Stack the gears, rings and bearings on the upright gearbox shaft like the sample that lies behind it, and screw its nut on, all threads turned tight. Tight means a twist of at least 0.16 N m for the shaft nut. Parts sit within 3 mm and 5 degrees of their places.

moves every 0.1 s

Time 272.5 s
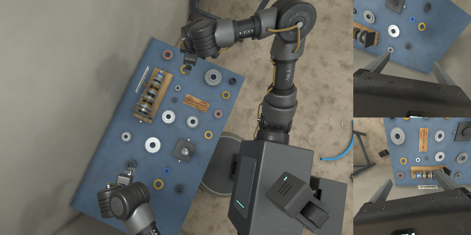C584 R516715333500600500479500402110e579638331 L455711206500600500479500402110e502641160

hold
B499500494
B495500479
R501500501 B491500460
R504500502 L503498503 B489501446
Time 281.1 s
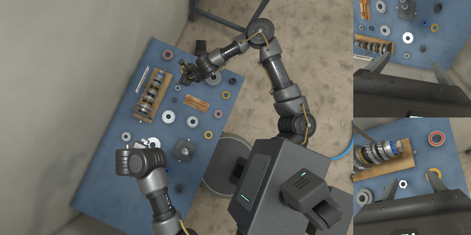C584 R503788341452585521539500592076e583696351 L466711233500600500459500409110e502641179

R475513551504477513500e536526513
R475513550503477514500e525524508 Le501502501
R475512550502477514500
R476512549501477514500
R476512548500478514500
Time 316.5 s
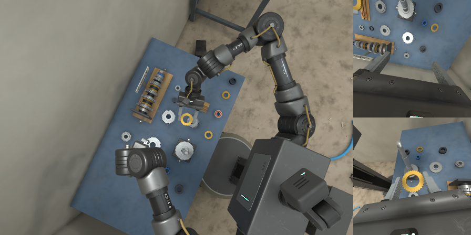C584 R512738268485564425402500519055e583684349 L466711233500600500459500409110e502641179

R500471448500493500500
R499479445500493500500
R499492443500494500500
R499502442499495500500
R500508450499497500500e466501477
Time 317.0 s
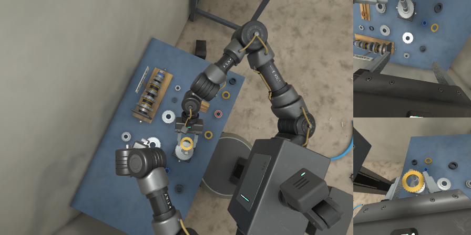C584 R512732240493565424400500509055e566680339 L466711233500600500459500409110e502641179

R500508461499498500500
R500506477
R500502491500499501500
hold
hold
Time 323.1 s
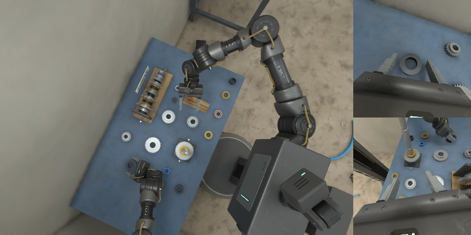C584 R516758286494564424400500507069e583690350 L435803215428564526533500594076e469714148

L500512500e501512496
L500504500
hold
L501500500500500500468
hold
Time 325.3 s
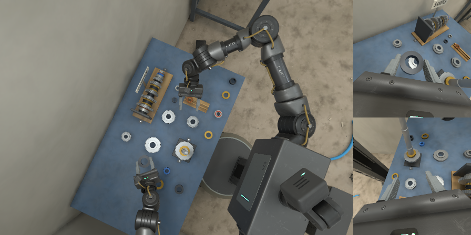C584 R516758286494564424400500507069e583690350 L461764224476564573595500532058e473691117

L536454510500534500500e508469494
L536455509500534500500e507471499
L537455509500535500500
L537455508500535500500
L537455508500535500500
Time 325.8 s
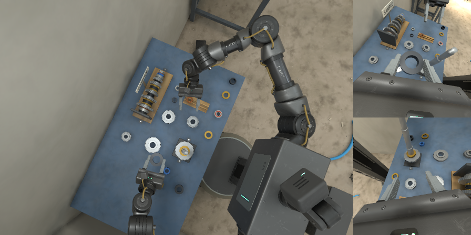C584 R516758286494564424400500507069e583690350 L481740229524565573595500469058e477677117

L541462508500534499500
L546470509500534499500e500479529
L553486511501531500500e498485534
L556499512501527500500
L552508510500521499500
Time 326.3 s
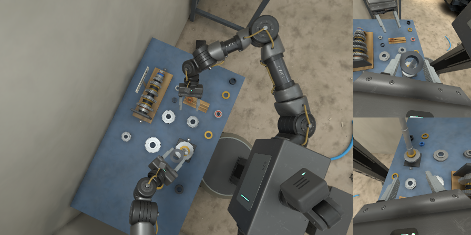C584 R516758286494564424400500507069e583690350 L505732234557564551567500426058e476669132

L541509508500516499500
L523506504500509500500
L509502501
hold
hold
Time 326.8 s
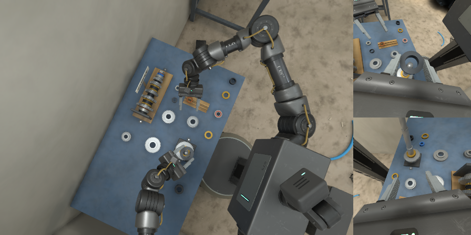C584 R516758286494564424400500507069e583690350 L514734235562564544558500419058e475669140

hold
L499511500
L499524500
L500535500
L500540500e493520510
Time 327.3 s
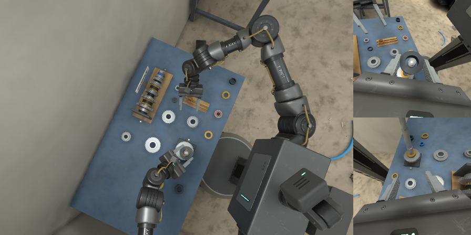C584 R516758286494564424400500507069e583690350 L513744235562564544558500419058e474674141

L500542499e493523510
L500542499e494523511
L500542500
L500541500
L500537500
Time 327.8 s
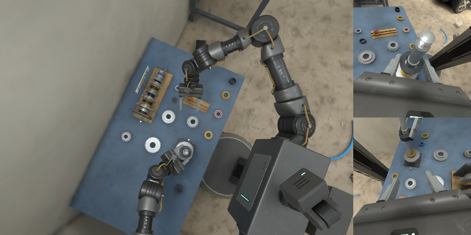C584 R516758286494564424400500507069e583690350 L513765235562564544558500419058e470686147

L500531499
L500519499
hold
hold
hold
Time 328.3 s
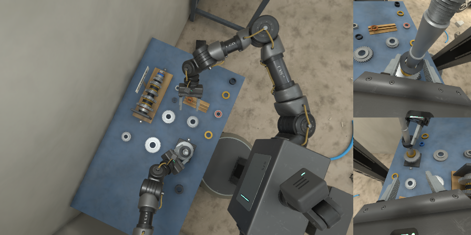C584 R516758286494564424400500507069e583690350 L513772235562565545558500419058e469691148

hold
L500508500
L500515500
L500518500
L499514500
L500517499
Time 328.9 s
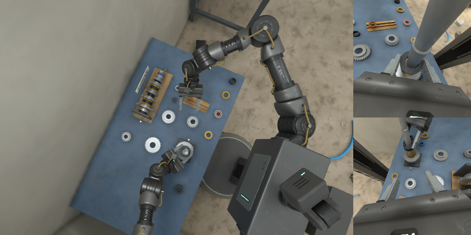C584 R516758286494564424400500507069e583690350 L513778235562564544558500419058e469696150

L500522499e499521501
L500525500e499524502
L499523500
L500515500
hold
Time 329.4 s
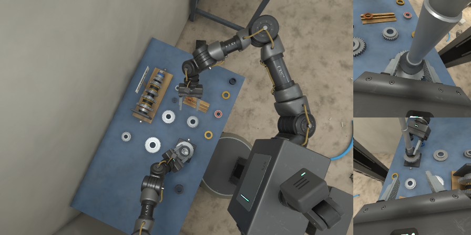C584 R516758286494564424400500507069e583690350 L513788235562564545558500419058e469705151

hold
hold
hold
L500501500500500500514
hold
hold
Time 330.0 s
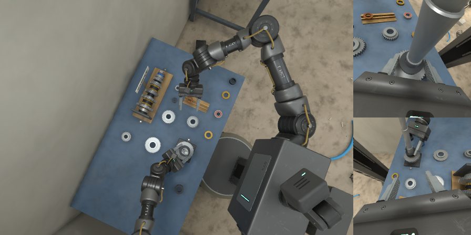C584 R516758286494564424400500507069e583690350 L513788235562564545558500419071e469705151

hold
hold
hold
L495497496
L486492490
L478488483
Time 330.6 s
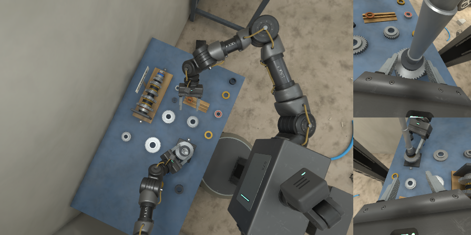C584 R516758286494564424400500507069e583690350 L510787233562564545558500419072e469704149

L475487480
L473492475500499500503e500493473
L472500469500497500500e500503464
L471508462500495500500
L472513458500494500500
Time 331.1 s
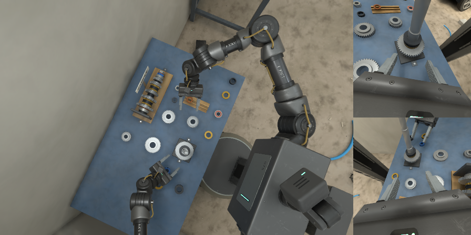C584 R516758286494564424400500507069e583690350 L498785220560564547562500421075e469702134

L472516456499494500500e506512460
L473517457499493500500e508513461
L473517457500493500500e509510464
L472518456500493500500e508505470
L474516460500494500500e507504476
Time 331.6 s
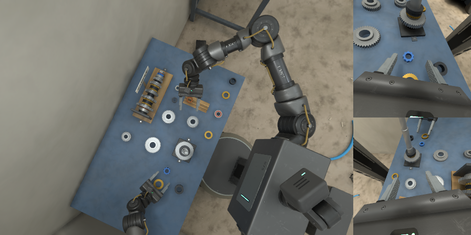C584 R516758286494564424400500507069e583690350 L482794196554564554571500430075e473707115

L478514466500495500500
L486509477500497500500
L493504489
hold
hold
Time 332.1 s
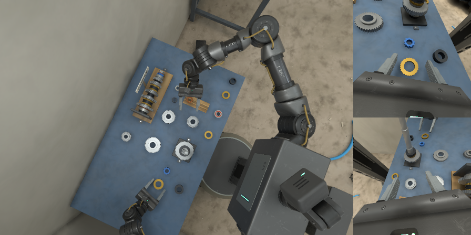C584 R516758286494564424400500507069e583690350 L477797188552564557574500432075e475708110

hold
L500510500
L499519500
L500524500
L500520500
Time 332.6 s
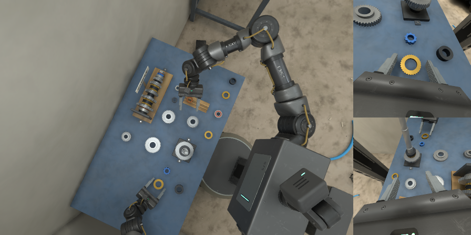C584 R516758286494564424400500507069e583690350 L477803188552564556574500432075e474712112

L501512500
L500504500
hold
L500500500500500500467
hold
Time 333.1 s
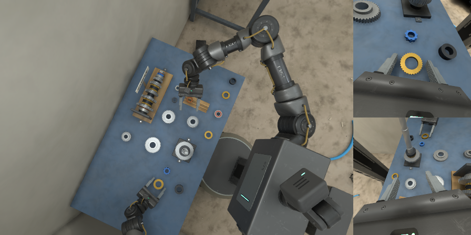C584 R516758286494564424400500507069e583690350 L477807188552564557574500432068e474714113

hold
hold
hold
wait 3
L502483502
L504465505
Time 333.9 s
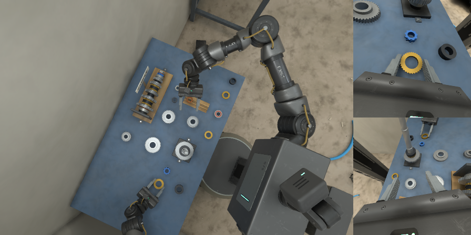C584 R516758286494564424400500507069e583690350 L477805188552564556574500432055e474713113

L507452510500501500500
L511449514500503500500
L515447518500504500500
L516448520500504500500
L516450521500504500500
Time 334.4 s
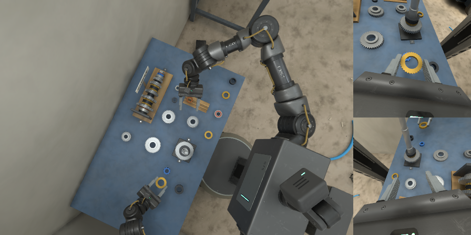C584 R516758286494564424400500507069e583690350 L483780196554565554571500430055e475699109

L516450521500504499500
L517450521500504499500e500473506
L517449521500504500500e501473508
L517449521500504500500e501474509
L517449521501504500500e502476510
